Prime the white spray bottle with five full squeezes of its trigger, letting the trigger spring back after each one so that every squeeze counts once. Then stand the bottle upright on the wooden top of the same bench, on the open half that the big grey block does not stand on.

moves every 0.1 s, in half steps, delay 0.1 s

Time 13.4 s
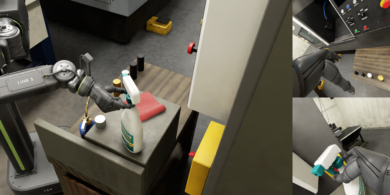C544 R491648401587537533532509406027t512512604i513566605m505536554r492534548l482534544e374633386 L461614535500600500405500470081t513510603i518411604m503410605r489410602l476412586e381571580

Rt502510499i500490499r499501499
Rt500503500i500497500m500500501r499500500
R495498504t499500500i500501500m500499501r500499500
R496498506503502501500t500501500i501500500r501499501
R494498508t500503500i501499500
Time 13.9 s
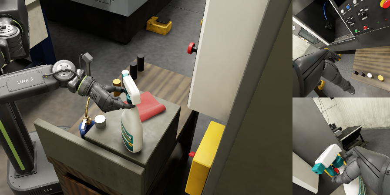C544 R490647402587537533532509406035t512506604i512571605m505537554r492534548l482535543e374633386 L461614535500600500405500470081t513510603i518411604m503410605r489410602l476412586e381571580

R495498510505502503500t500503500i501499500
R494496513507502502500t500501500i500502500m500500501r500500501l500500501
Rt500495500i500508500m500500505r499500503l500499503
Rt501489500i500514499m500500505r499499503
Rt502484498i500516498m500500505r499500505l500499504
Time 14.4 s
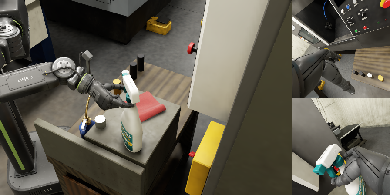C544 R490647403587538533530513406041t511502604i513575606m505536555r492534550l482534544e374633386 L461614535500600500405500470081t513510603i518411604m503410605r489410602l476412586e381571579

R497498503t501489498i500509498m500500504
Rt500496499l500500502
Rm500500502r500500502l500500501
Rl500500501
Rt500501500
Rl501500501
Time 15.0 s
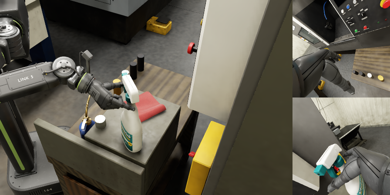C544 R490647404587537533530513406061t513489603i513589603m505536562r491534555l482533549e374633386 L461614535500600500405500470081t513510603i518411604m503410605r489410602l476412586e381571580

hold
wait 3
Rt500507502i500493502
R496498501500498500500t500513502i500486502
Rt500516501i500483501
R496498501498496501500t500512500i500487500
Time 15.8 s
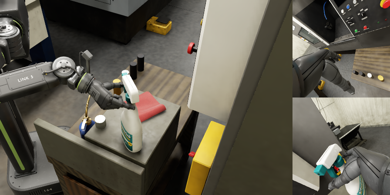C544 R490647404586537534531513406047t513498605i513579606m505536562r491534556l482533549e374633386 L461614535500600500405500470081t513510603i518411604m503410605r489410602l476412586e381571580

R497498499497496499500t500510500i500489500
R499498496496496499500t500504500i500495500
R498498494495498497500t501515499i501485499m500500498r500500498l500500499
R498498494495498497500t501527497i502476497m500500497l500500498
R500498494495498497500t501530496i502474496r500500497
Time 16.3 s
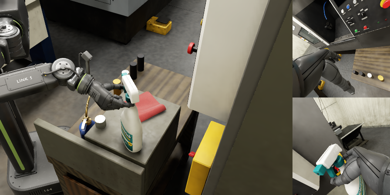C544 R490647403586538535533511406038t513504604i513571605m505536562r491534555l482533549e374633386 L461614535500600500405500470081t513510603i518411604m503410605r489410602l476412586e381571580

R499498496495498497500t502529494i503473493m500500497l501500498
R497498499t503527493i504472492r500500498l501500498
Rt503527493m500500497r500500498
Ri503473492r500500498l500500498
R496494501m500500497r500500498
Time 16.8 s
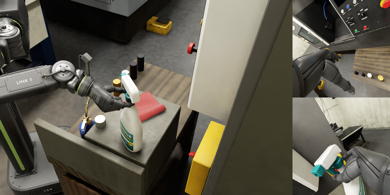C544 R490648402586538535534508406025t512513604i514565605m505536557r492533552l483533546e373633386 L461614535500600500405500470081t513510603i518411604m503410605r489410602l476412586e381571580

hold
Rt504526493m500500498r500501498l500501498
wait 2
Rt505526493m500501499r500501499l500501499
hold
R494492502
Rt505518496i501480495m500501499r500501499
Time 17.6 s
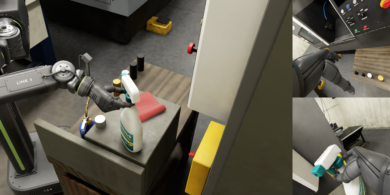C544 R490648402586538535534508406025t512513604i514565605m505537553r492535548l482535543e373633386 L461614535500600500405500470081t513510603i518411604m503410605r489410602l476412586e381571580

Rt505511499i500488498
Ri500487498
Rt504513498i501486498
Rt505518497i502483497
Rt505521496i503480496
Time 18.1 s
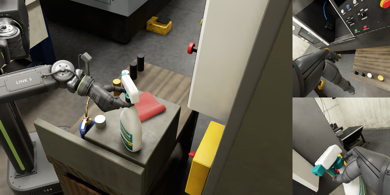C544 R490647402586538535534508406028t511511605i511565605m505538552r492536547l482535543e373633386 L461614535500600500405500470081t513510603i518411604m503410605r489410602l476412586e381571580

Rt506523495i504478494
Rt506525494i504476493
Rt505527493i504473492
hold
hold
Rt506527493
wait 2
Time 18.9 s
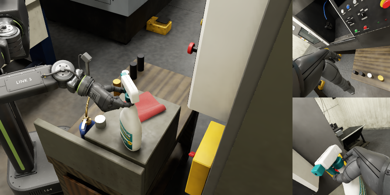C544 R490647402586538535534507406026t512513604i512564605m505538552r492536547l482535543e373633386 L461614535500600500405500470081t513510603i518411604m503410605r489410602l476412586e381571580

R497496503t504519496i503481496
R496496506502500499500t501506499i501494499
R494496508504502501500t500499500i500501500
R493496511505502503500t500499500i500501500
R492498513507502502500t500502500i500499500
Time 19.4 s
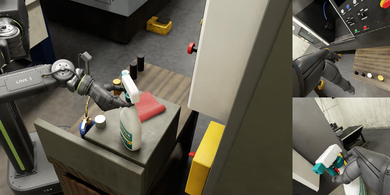C544 R490647403586537535534509406037t511505604i511570605m505538552r492536547l482535543e373633386 L461614535500600500405500470081t513510603i518411604m503410605r489410602l476412586e381571580

R492500515507502502500t500504500i500498500
Rt501502500i501501500m500499502r500500501l500500501
R496498508503502501500t502497500i501507500m500499505l500499503
Rt503491500i501514500m500500506r500499505l501497504
Rt503486499i501517498m500500505r500499503l500499503
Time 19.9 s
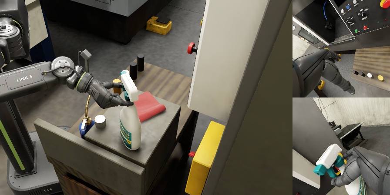C544 R489647405586537535532513406043t511501604i512576605m505537556r492536548l482534544e374633386 L461614535500600500405500470081t513510603i518411604m503410605r489410602l476412586e381571580

Rt504486497i501510498m500500505
Rt501494499m500499504r500500502l500500501
Rt499499500l500500501
Rt499502501l500500501
Rt499502501r500500502l500500501
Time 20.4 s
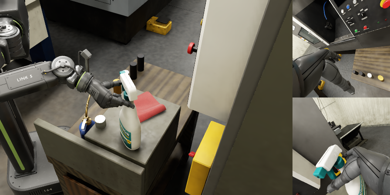C544 R489647405586537535532513406061t513488603i513586605m505536562r492535553l482533547e374633386 L461614535500600500405500470081t513510603i518411604m503410605r489410602l476412586e381571580

R498500501r500499503l501499503
hold
R498500501l500500501
hold
hold
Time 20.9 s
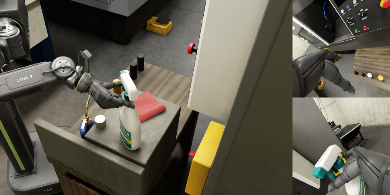C544 R489647405586537535532513406059t513490603i513586605m505536562r492534556l482533550e374633386 L461614535500600500405500470081t513510603i518411604m503410605r489410602l476412586e381571580

hold
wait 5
R496498501500498500500t500509501i499494500
Rt500515501i499489500
R496498501500496500500t500515501i500488501
Rt500503500i500488500
